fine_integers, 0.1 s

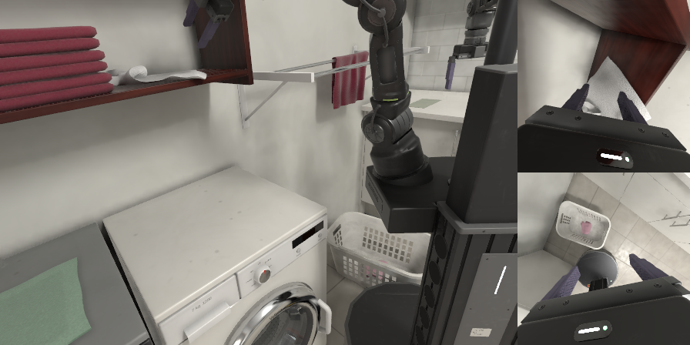R 434 -197 1144, 0 0 -100, 0 -100 0, 110. L 109 728 1416, 45 65 -61, -34 -51 -79, 64. Camera -745 458 1377, 89 14 -43, 11 -99 -10
43353,-19710,114353,31407,7,17,11000,10875,72802,141613,-21508,6684,-3377,6432

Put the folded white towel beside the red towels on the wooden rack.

43345,-19722,114353,31414,6,19,11000,11357,73876,140900,-21532,6769,-3344,6432
